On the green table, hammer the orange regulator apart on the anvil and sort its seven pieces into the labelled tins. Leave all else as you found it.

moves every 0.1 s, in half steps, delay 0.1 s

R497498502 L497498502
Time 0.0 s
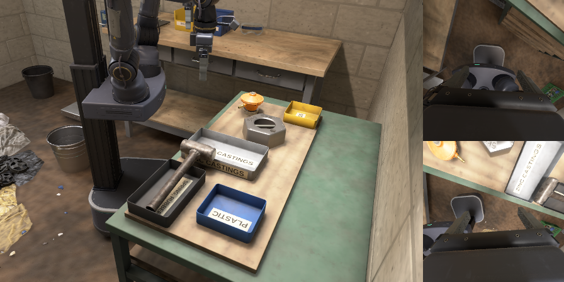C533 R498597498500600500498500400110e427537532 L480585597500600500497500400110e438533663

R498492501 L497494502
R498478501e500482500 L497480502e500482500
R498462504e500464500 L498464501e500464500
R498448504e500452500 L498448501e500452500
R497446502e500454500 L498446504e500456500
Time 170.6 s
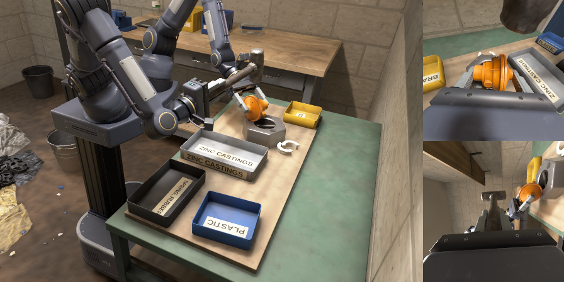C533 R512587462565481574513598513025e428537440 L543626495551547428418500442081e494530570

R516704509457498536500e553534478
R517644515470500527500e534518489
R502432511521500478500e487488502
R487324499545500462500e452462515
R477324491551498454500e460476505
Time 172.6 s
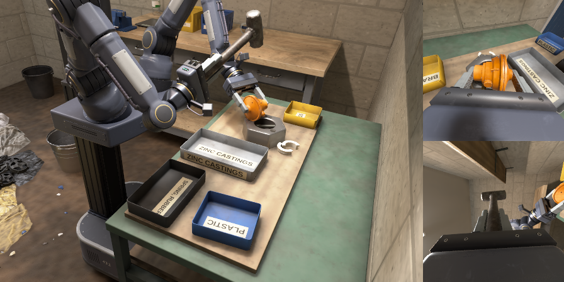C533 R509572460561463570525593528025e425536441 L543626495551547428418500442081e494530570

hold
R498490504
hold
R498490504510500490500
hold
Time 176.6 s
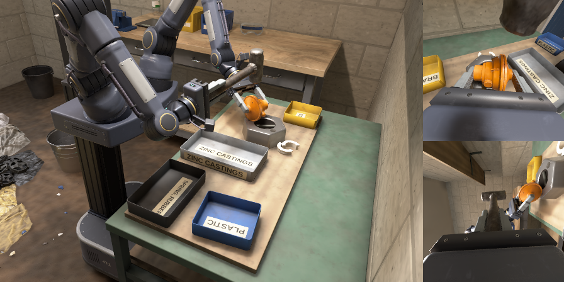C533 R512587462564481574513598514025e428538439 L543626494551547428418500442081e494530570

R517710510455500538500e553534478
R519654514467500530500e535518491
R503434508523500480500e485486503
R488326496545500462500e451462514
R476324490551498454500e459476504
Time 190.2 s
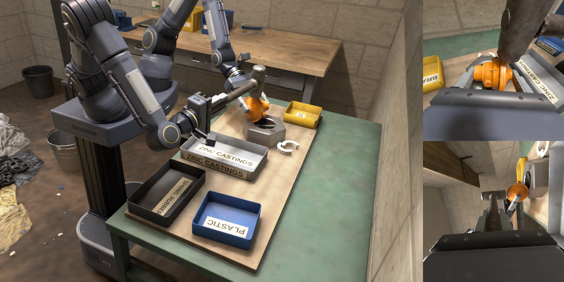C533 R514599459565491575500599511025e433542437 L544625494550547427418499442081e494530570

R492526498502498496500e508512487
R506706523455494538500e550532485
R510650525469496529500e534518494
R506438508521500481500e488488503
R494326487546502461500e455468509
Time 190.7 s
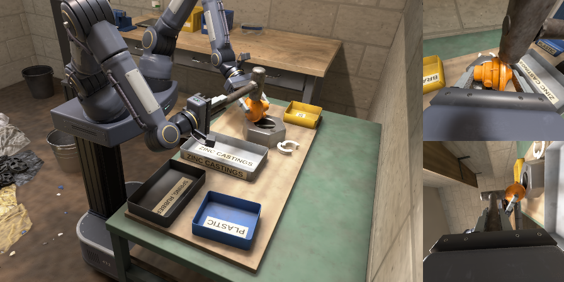C533 R514604459565494576499600509025e435544436 L544625494551546427418498442081e494530570

R485326481549502455500e460478501
R493526497502496496500
R506706523455494538500
R510644525469496529500
R504428507521502478500
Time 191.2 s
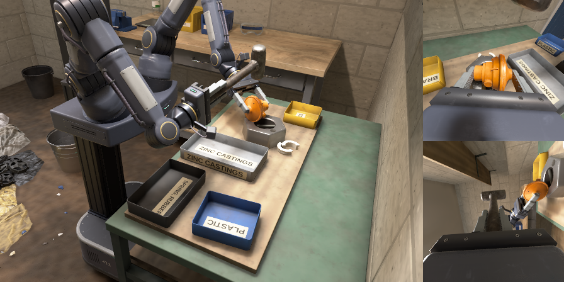C533 R513601459564492576500599511025e433543436 L544625494551546427418499442081e494530570

R494324487543502464500 L497508502502500499460
R484324480549502455500 L497508502502500499460
R492530498503498498500 L497508502504500499460
R506704523455496538500
R510648525467496530500
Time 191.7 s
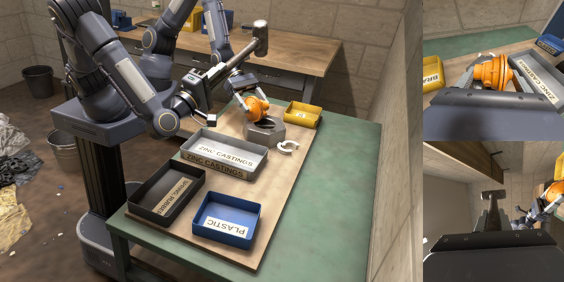C533 R512582457563470572516595526025e429541436 L544625494551546428419499442082e494530570

R506434508518500480500e493482512 L497508502
R492326488546502461500e465464519
R484304477556504450500e462474509
R484376477541500465500e474488498
R493450490e489494498
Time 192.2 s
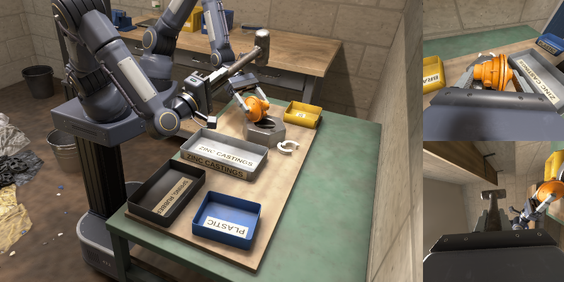C533 R513578457563468570516594529025e428539438 L544625494551546428419500442082e494530570

R498492501507498493500e499498498
Re499500498
hold
hold
hold
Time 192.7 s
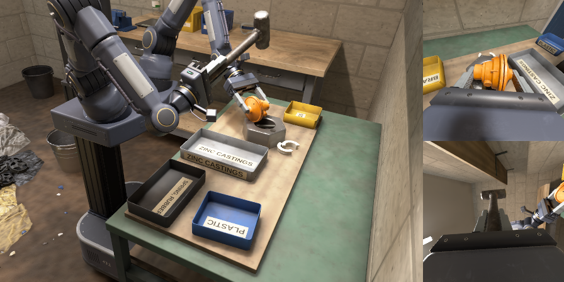C533 R512573455562463569519593532025e427538439 L544625494551546428418500442082e494530570

hold
hold
hold
hold
hold
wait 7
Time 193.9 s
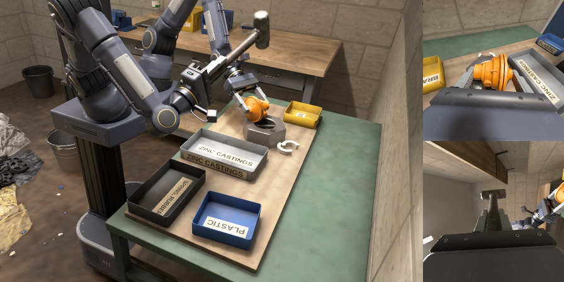C533 R512573455562463569520593533025e427538438 L544625494551546428418500442082e494530570

hold
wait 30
L497488502
L497468502
L498448501500500500500
L497446502
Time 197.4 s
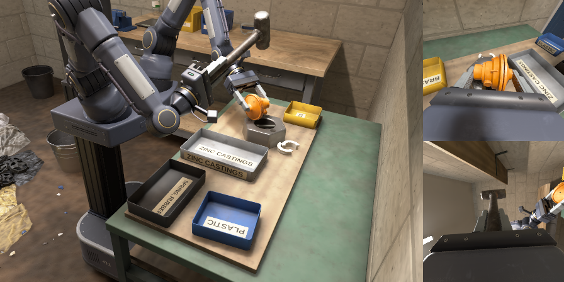C533 R512574455562463569519593533025e427538438 L544622494551548429418500442082e492528571

L497464502
L499484503
hold
hold
hold
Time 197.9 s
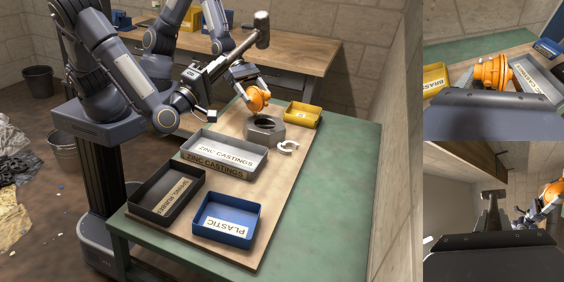C533 R512573455562463569520593533025e427538438 L544616494551548428418500442082e488525576

hold
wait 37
L498476501500498507500
L499456503500494517500
L501452504500492529500
R498490504 L500462507501490538500
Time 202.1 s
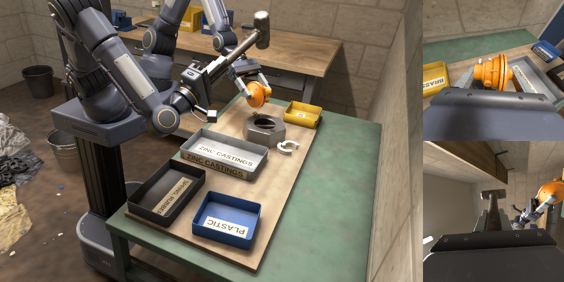C533 R512573455562463569520593533025e427538438 L544611494549552430420493440082e486524579

L504468507500490543500
L504470507499492544500
L507474507496496544500
R493492504507500493500 L506478505493498543500
R469508511497502499500 L507480503489502544500
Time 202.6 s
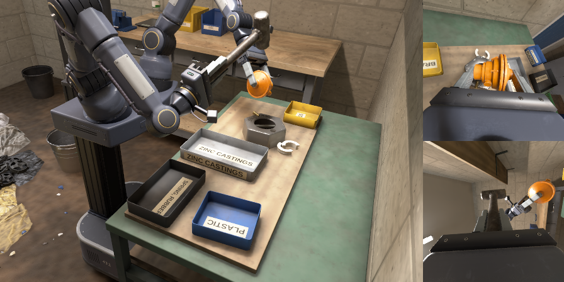C533 R512574455562463569520593533025e427538438 L546605495530567432432465435082e491527594

R439530517487506509500 L507482503486504543500
R416544523477508516500 L508484504482504541500
R408550524474508518500 L508486504479506541500
R415550528474506518500 L509488503478506539500
R428552537477508516500 L512488504478508539500
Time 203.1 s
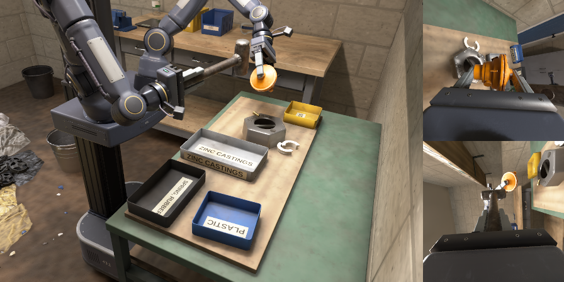C533 R495585459570494571501600507025e415530446 L548601496502563423450434445082e504538603

R452554554480506513500 L509490503477510537500
R476554572485504510500 L504492502475510534500
R507552589490502507500 L501492502472510534500
R531546595496500505500 L498492501472512534500
R546540599499498503500 L498492501472512534500
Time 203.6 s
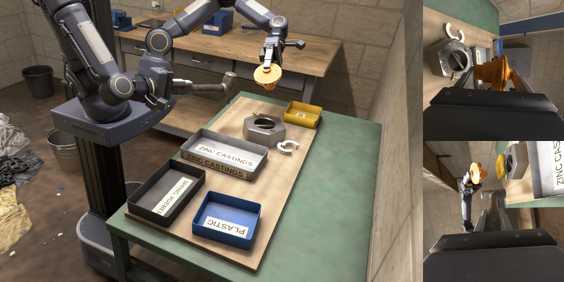C533 R489602475573525564481597483025e404523458 L550599496478542412471411465082e516554608

R549538597501498502500 L497492499470512530500
R554536594498498501500 L494492499467512530500
R559530590499498503500 L491490501467514530500
R562520581503500501500 L494492502474512525500
R566508572507504496500 L494492502479508519500
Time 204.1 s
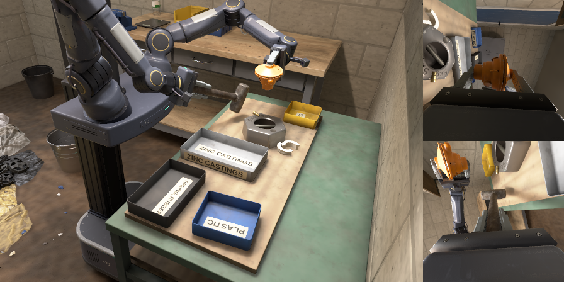C533 R503614499570540559469592475025e417525455 L550598496460509409495400493082e525573610

R570502564507506493500 L494494499488504511500
R576498562505506494500
R580496561505504494500
R574494556508506494500
R555488538521510498500
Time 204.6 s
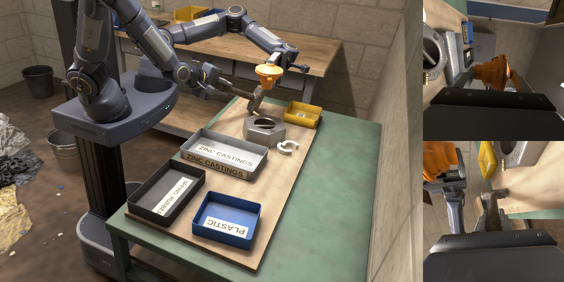C533 R521618515572546553462589474025e436528459 L549597496457500410501400500082e527580610

R531484520532516505500
R514480507540518509500
R507480500542522512500
R504484499543520514500
R503490498543520514500
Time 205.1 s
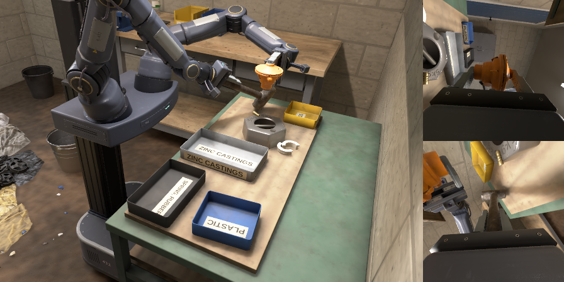C533 R527617519572546551446584502025e442530461 L549597496457500410501400500082e527580610

R502496499543520514500e511512480
R500498500543522514500e512512482
R498500501541520514500e514516478
R500502500541520514500e516520470
R500506500541520514500e516522470
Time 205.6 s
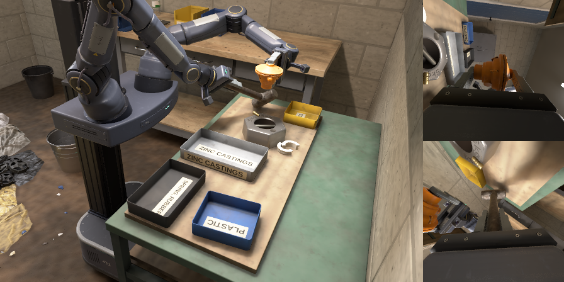C533 R527619519573545552433564537025e444533457 L549597497457500410501400500082e527580610

R502504499542522512500e516520477
R499510498541522514500e519516485
R499512503540520516500e519514489
R498514504540518519500e518516488
R497516502541518521500e516518482
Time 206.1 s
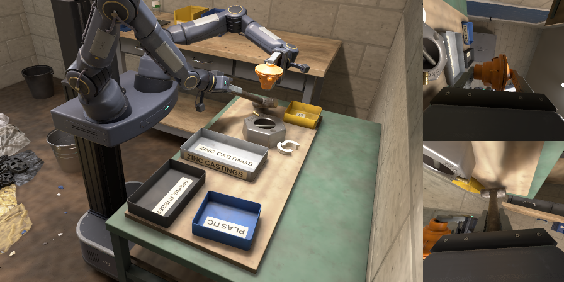C533 R528622518575542551435534568025e447536454 L549597496457500410501400500082e527580610

R497518502538516520500e519516485
R495520503532514519500e517516486
R492526503523510513500e519520482
R490530500514506507500e519522482
R492526503505500504500e515516487
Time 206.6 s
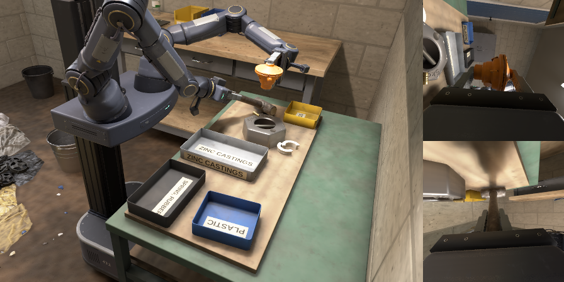C533 R528626517576539552443501582025e451540452 L549597496457500410501400500082e527580610

Re508506497
R497516507e503498498
Re500498500
Re500498500
Re503498501
Re500498500
Re500498500
Re500498500
R496524508e508502497
R493542504e518514495
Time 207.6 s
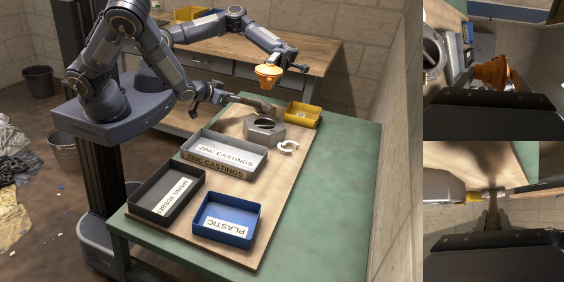C533 R527628517577537552444501583025e453543451 L549597496457500410501400500082e527580610

R489558502e527524494
R488564501e530526491
R488562501e529526493
R487564499e528528495
R490568500486498519500e523528494
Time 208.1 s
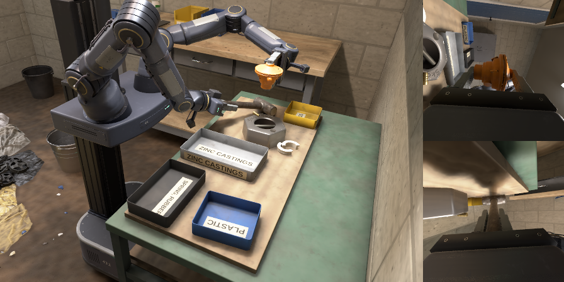C533 R525637516577536553444500583025e458550448 L549597496457500410501400500082e527580610

R488562501
R494552502491498516521
R495536503494498509500
hold
hold
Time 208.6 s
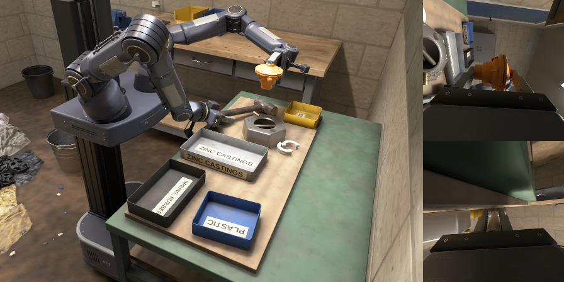C533 R524648515575541551443500582025e463557446 L549597496457500410501400500082e527580610

hold
hold
hold
hold
hold
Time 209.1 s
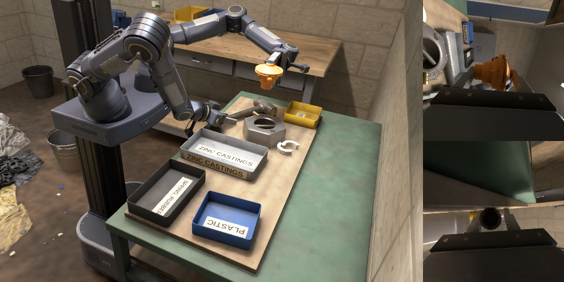C533 R524648515574544551443500582046e463557447 L549597497457500410501400500082e527580610

hold
hold
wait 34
R487482495
R478454489
R475424481
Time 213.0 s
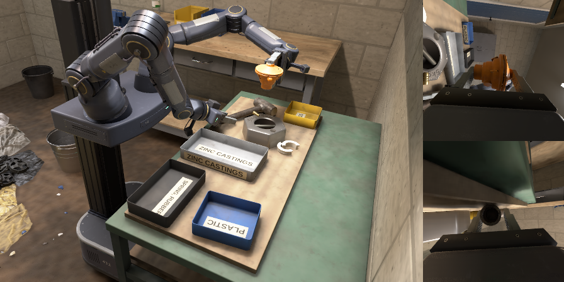C533 R523646514574545551443500582046e462555447 L550597496457500410501400500082e527580610

R478416474500496500500
R488426467507490496500
R497448463512484492500e425530415
R502458457513482491500e424570392
R505462458512482489500e432576404
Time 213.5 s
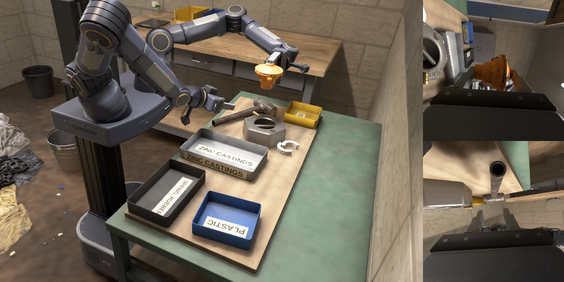C533 R520628507571540559437498577046e442546438 L549597497457500410501400500082e527580610

R508464458511486488500e453548445
R510470464510486490500e478508486
R507472471509486492500
R510470469510484490512
R526460456515478487500
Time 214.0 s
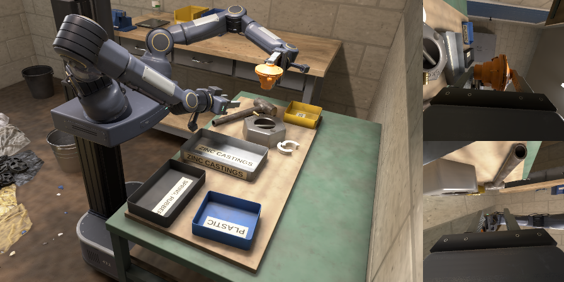C533 R523620497565528570427498569046e431554426 L549597496457500410501400500082e527580610

R544452444520470484500
R559452445522468483500
R563458454520470484500
R557468466517476486500
R544476475512482489500
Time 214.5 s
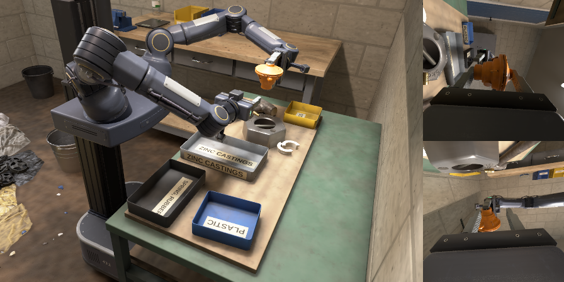C533 R536610484547507588412498548058e441560426 L549597496457500410501400500082e527580610

R524486486
R508492494503496498500
hold
hold
hold
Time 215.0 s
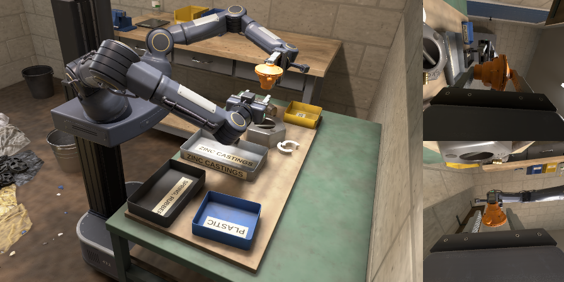C533 R541607481542502591409499542058e448567427 L549597496457500410501400500082e527580610

hold
hold
hold
R498498501
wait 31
R509496523501502497500
R520494544
R523494555501502497500
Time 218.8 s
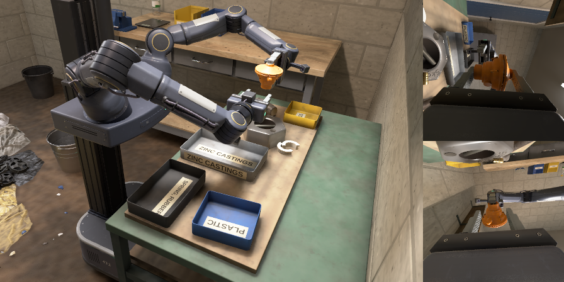C533 R542607484542501591409500542058e448567427 L549597496457500410501400500082e527580610

R520496547502502499500
R516496542
R518498544
R518498541
R516498538
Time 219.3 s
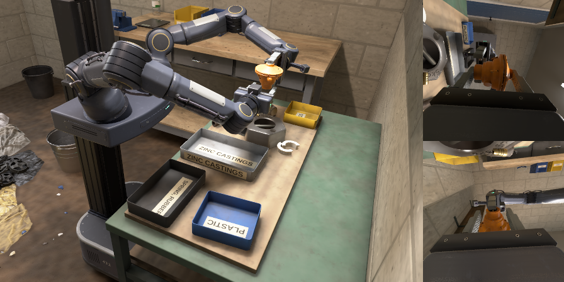C533 R548607496543500590410500543058e454568430 L549597496457500410501400500082e527580610

R509498523
hold
hold
R497498499500500500460
R497498499500500500460
R498498501500500500460
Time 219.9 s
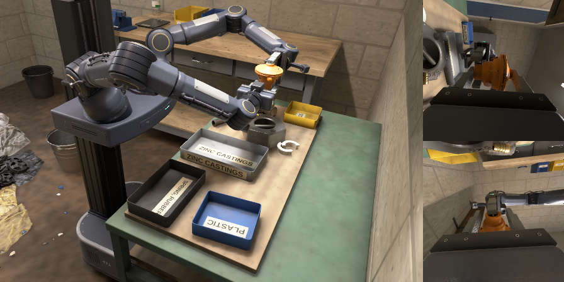C533 R550606500543500590410500543058e457569432 L549597496457500410501400500082e527580610

hold
R497498499500500500460
R496500501500500500465
hold
hold
hold
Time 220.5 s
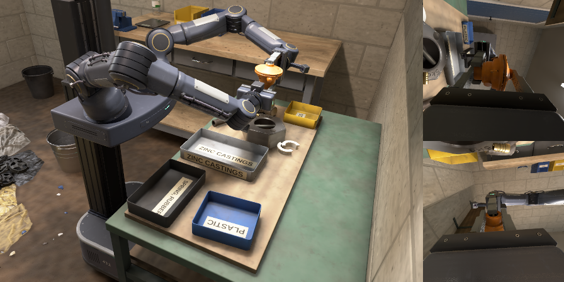C533 R550607500544500590410500544034e457569432 L549597496457500410501400499082e527580610

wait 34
L497496499497500499522
hold
hold
L498496501500500500500
hold
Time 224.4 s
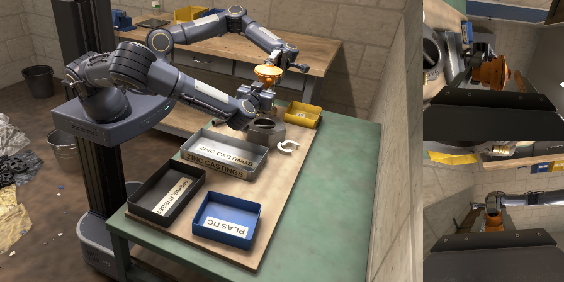C533 R550607500543500590410500543034e457569432 L549597496457499410501400500103e527580610

hold
L501500509
L514500534
L526500560
R498496501 L534500578
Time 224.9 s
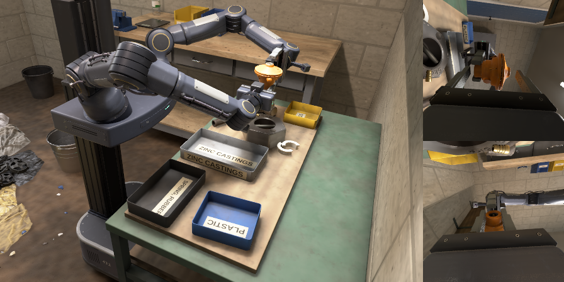C533 R550607500543500590410500543034e457569432 L551597501457499410501400500104e527580611

L533494577502502496500
L528480566510504486500
L516460545520506472500
L502436518531508457500
L489426495540510449500
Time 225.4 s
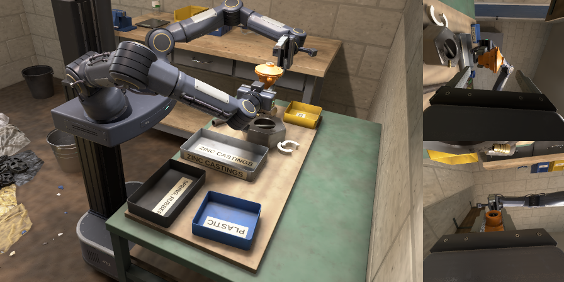C533 R550607500543500590410500543034e457569432 L559592517455514412488401491104e523574616

L482426481545510445500
L478430474548508443460
L473442468549508445460
L466454458551510446460
L457468444553512450460
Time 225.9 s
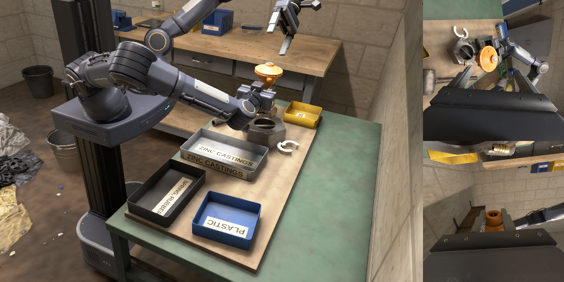C533 R550607500543500590410500543034e457569432 L554575511469566432443429458091e513548602

L452482441556510450460
L462498451556504450500
L477506470552498452500
L492510491543496461500
L499508503533494470500
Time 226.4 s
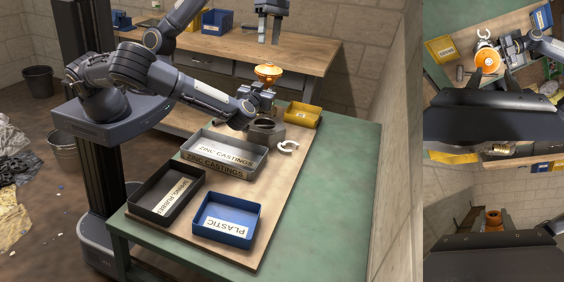C533 R550607500543500590410500543034e457569432 L546573500502596472422484439044e503535581

L502504506518496483500
L501500504507498493500
L499500503
hold
hold
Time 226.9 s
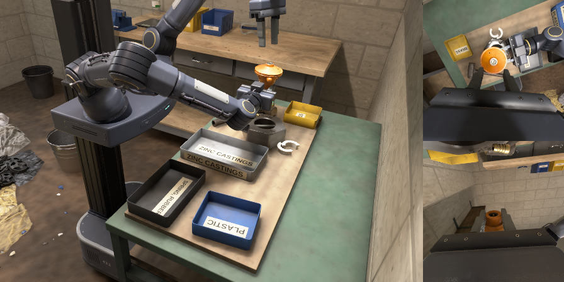C533 R550607500543500590410500543034e457569432 L547574500513598485423500436044e500533575

hold
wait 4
L501522497
L503544493e517510503
L504552492e518514505
L505544494
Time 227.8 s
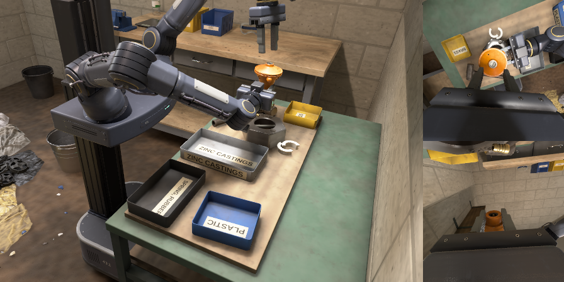C533 R550607500543500590410500543034e457569432 L547580499513598484423500436044e501534576

L504538495
L502532496
L499520498
L500506500
hold
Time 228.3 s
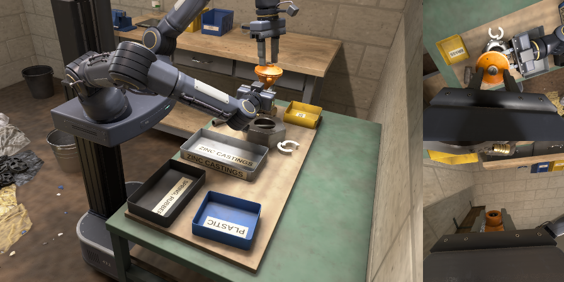C533 R550607500543500590410500543034e457569432 L548588497513598484423500436044e503536576

L498498501497500499492
L497498502
L497498502500500500500
L498498501500500500492
hold
